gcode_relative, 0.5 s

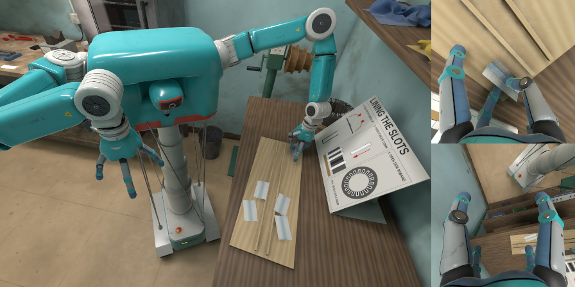R 401 -124 1185, 0 0 -100, 0 100 0, 126, tips 0 -73 123, 72 0 123, 0 72 123, -72 0 123. L 258 537 926, -3 -8 -100, -60 -79 8, 5, tips 0 9 123, 79 0 120, 0 -10 123, -81 0 119. Base. Camera 767 -35 1605, -66 24 -71, 31 95 3

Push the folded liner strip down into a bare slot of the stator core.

T2 G91 G1 X-5.4 Y2.7 Z17.4 A1.2 B-1.7 C0.0 S8.2
T2 M100 (thumb) 0.0 1.4 1.0
T2 M100 (index) 9.9 0.0 -8.0
T2 M100 (ring) -8.6 0.0 -7.1
